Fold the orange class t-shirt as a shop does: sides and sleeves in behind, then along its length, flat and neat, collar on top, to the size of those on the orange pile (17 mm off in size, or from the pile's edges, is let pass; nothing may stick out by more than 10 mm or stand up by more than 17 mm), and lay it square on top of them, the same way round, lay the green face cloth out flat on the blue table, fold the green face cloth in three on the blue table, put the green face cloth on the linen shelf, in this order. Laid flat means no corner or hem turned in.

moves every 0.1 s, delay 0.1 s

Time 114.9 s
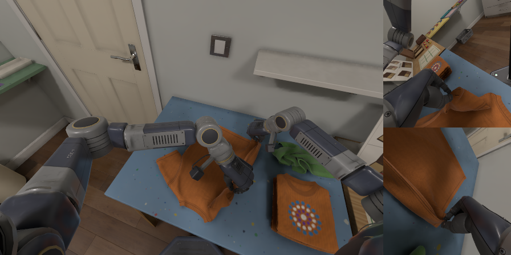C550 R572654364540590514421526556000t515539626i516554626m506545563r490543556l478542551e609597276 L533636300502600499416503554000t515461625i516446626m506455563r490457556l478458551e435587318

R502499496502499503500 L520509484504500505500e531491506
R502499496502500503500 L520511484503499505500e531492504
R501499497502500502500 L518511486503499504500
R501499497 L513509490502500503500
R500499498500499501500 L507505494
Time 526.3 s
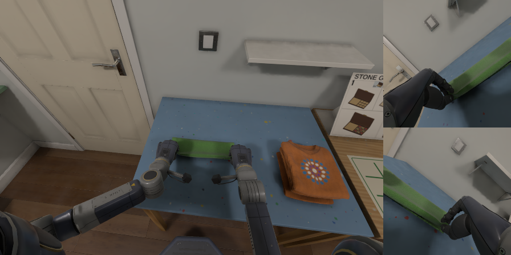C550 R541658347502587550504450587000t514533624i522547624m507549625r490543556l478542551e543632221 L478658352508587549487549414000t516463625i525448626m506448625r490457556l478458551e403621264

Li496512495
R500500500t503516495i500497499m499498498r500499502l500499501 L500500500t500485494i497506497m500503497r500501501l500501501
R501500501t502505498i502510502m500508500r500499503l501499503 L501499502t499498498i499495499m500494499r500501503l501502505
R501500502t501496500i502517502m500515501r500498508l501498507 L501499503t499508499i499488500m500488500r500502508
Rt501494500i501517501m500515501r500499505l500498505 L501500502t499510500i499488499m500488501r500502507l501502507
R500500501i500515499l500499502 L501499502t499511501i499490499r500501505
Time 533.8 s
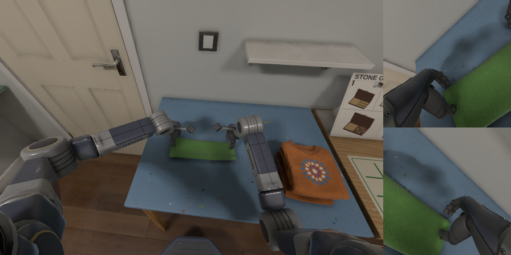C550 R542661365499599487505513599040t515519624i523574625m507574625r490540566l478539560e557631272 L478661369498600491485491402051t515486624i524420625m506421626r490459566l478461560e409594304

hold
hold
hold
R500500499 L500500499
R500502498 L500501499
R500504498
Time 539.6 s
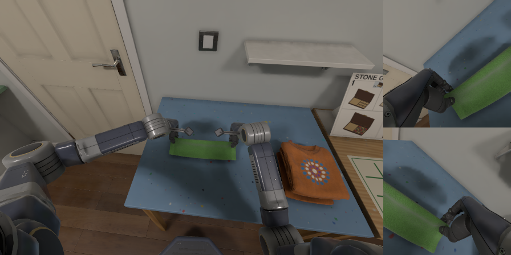C550 R542648359500600503505497600004t516527625i524546624m506546625r490543556l478542551e556634264 L477648363500600502485502401003t518470625i526451625m502453625r490457556l478458551e401593299

R500482497505500499500 L500481497506500500500
R501481497505500499500 L500482498506500499500t501474491i496514494
R500481498505500500500 L500482499505500499500
R501482498506500500500 L500482499505500499500
R501482498506500500500 L500482498505500499500i494512495m503511494
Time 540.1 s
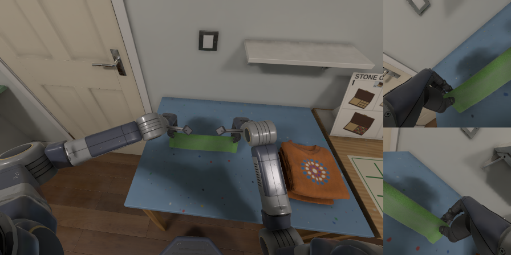C550 R542637358500599513505487599004t516527625i524546624m506546625r490543556l478542551e556634263 L477638363502599513485513402003t518470625i527451625m502452625r490457556l478458551e399592298

R500482498505500500500 L500481499506500499500e496495499
R500481498506500500500 L500481499506500499500e496494500
R500482498506500499500 L500483499506500500500e497496500
R500484498505500499500 L500484500505500500500t500474490i495514494e497498499
R500485499504500500500 L500486500504500499500m501512493e498497499
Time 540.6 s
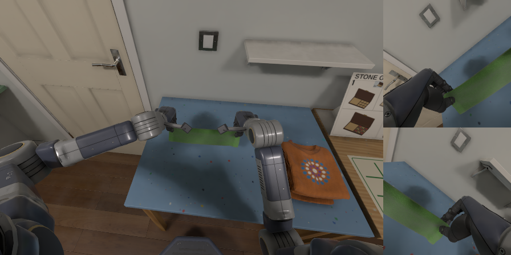C550 R542628358501597523505477597004t517527624i524546624m507547625r490543556l478542551e556634263 L477628363503597523485523404003t518469625i525450626m504452626r490457556l478458551e397589297

R501488499504500500500 L500489499504500499500
R501493499 L501492499i493512495
Lt499473491
R500499499
Lt499473490
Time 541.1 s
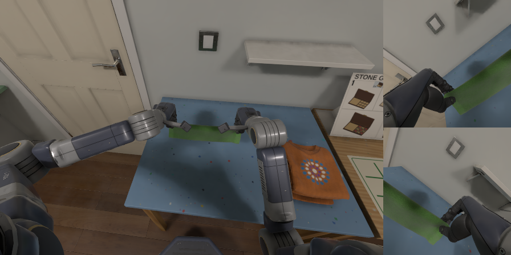C550 R542624358501596527505473596004t517527624i524546624m507547626r490543556l478542551e556634263 L477624364504596527485528405003t519469625i527451625m507451626r490457556l478458551e397589297

Lt499472490
hold
hold
hold
hold
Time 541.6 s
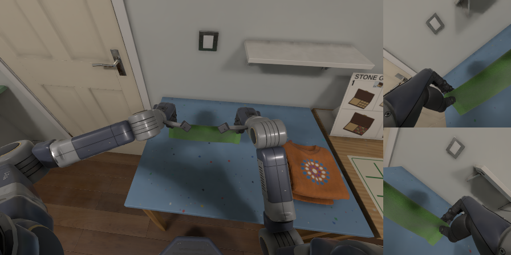C550 R542624358501596527505473596004t517527624i524546624m507547626r490543556l478542551e556634263 L477624364504596527485527405003t519469625i528451625m507451626r490457556l478458551e397589297

hold
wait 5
R500499499 L500499499
R500495499e501496500 L500495499e500496500
R500490499e501491500 L500490499e500490500
R501484499e500485500 L500484499e500485500
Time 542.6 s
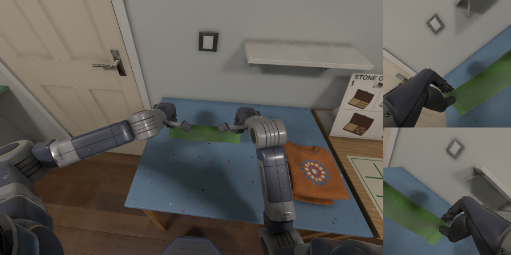C550 R542624358501596527505473596004t517527624i524546624m507547626r490543556l478542551e556634263 L477624364504596527485527405003t519469625i528451625m507451626r490457556l478458551e396589297

R501479498e500481501 L500479499e500481500
R500474498e501478503 L500475499e500478501
R500474499e501478504 L500474498e500477501
R500476500e501478503 L501476498e500478501
R500478499e500479501 L501478499e501479501
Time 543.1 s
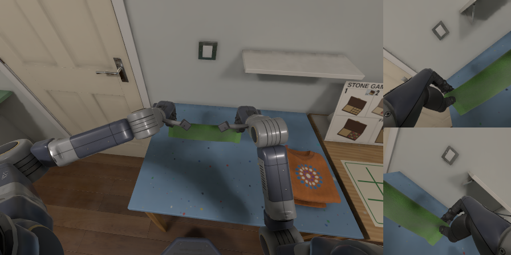C550 R542622358501596527505473596004t517527624i524546624m507547626r490543556l478542551e557633265 L477622364504596527485527405003t519469625i528451625m507451626r490457556l478458551e396588298

R501479499e500479500 L500479499e500479500
R501479499e500479500 L500479499e500479500
R500479499e500479500 L500479499e500479500
R500479498e500479500 L500479499e500479500
R500479498e500479500 L500479499e500480500
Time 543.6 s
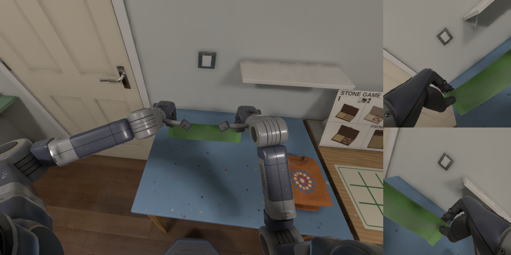C550 R542622358501596527505473596004t517527624i524546624m507547626r490543556l478542551e556633265 L477622364504596527485527405003t519469625i528451625m507451626r490457556l478458551e396588298

R501479499e500479500 L501479499e501480500
R501479499e500479500 L501478499e501479500
R500478499e501479501 L500477498e500478501
R500479499e501480501 L500479498e500479500
R500479499e500480500 L500480499e500481500
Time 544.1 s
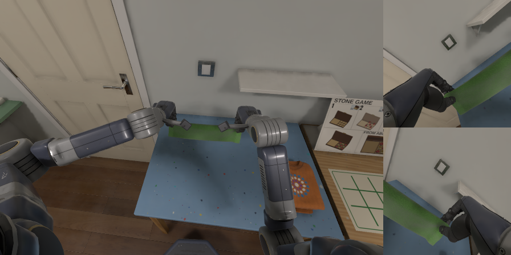C550 R542622358501596527505473596004t517527624i524546624m507547626r490543556l478542551e557633265 L477622364504596527485527405003t519469625i527451625m507451626r490457556l478458551e396588298

R500481499e500480499 L500481499e501481500
R501484499e499481496 L500484499e500482499
R501490498e499486496 L500490499e500487499
R500495498
L500498499
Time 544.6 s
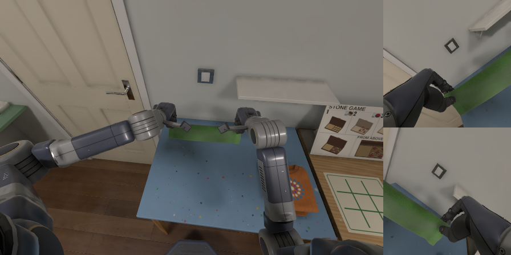C550 R542624358501596527505473596004t517527624i524546624m507547626r490543556l478542551e556634263 L477624364504596527485527405003t519469625i527451625m507451626r490457556l478458551e396589297

hold
hold
hold
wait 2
B500498500
B500492500
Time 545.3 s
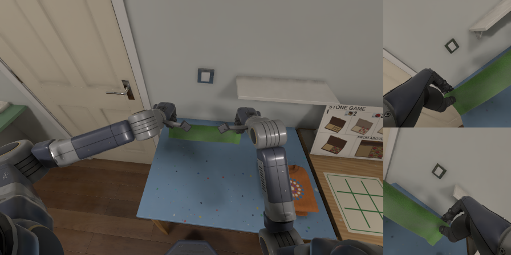C550 R542623358501596527505473596004t517527624i524546624m507547626r490543556l478542551e557634263 L477624364504596527485527405003t519469625i527451625m507451626r490457556l478458551e397589297

B499483500
B499472500
B499462500
B499454500
B498448500
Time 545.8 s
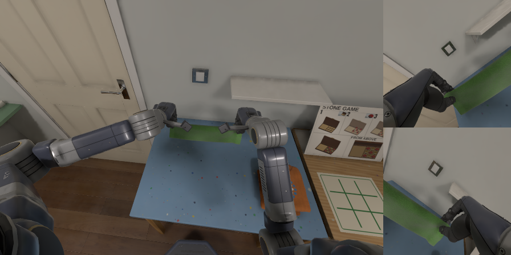C550 R543623358502596527505473596004t517527624i524546624m507547626r490543556l478542551e561634263 L478624364504596527485527405003t519469625i527451625m507451626r490457556l478458551e401589298

B498443500
R499499499 B498439500
B498437500
B498437500
B498439500
